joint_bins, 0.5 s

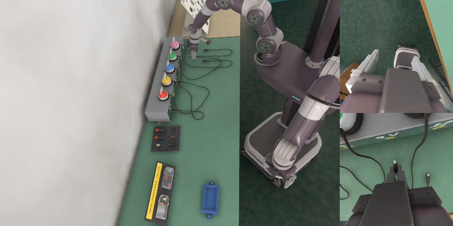R joints 67 25 32 85 8 29 -29, 253 -595 49, 12 -11 -99, -70 -71 -1, 10. L joints 10 34 9 90 0 47 -10, 498 262 102, 0 0 -100, 0 -100 0, 94. Torso joints 639. Base. Camera 902 432 1097, -21 -58 -79, -80 56 -20

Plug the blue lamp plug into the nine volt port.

123 153 116 100 123 143 138 1 128 127 128 129 128 128 128 255 128 128 128 128
